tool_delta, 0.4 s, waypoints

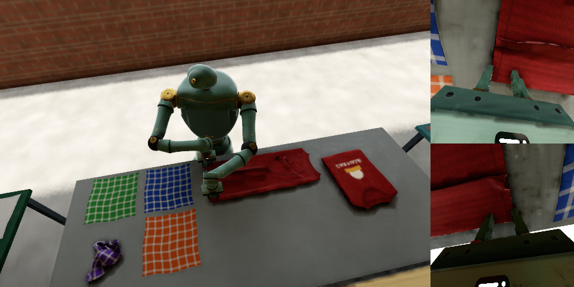R -97 1135 725, 0 100 -1, -99 0 -17, 39. L -58 1133 511, 1 100 0, 99 -1 17, 39. Base. Camera 1955, -3 78 62, 100 4 0

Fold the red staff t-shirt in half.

R500499502500500500499 L501500502500500499497 B500500500
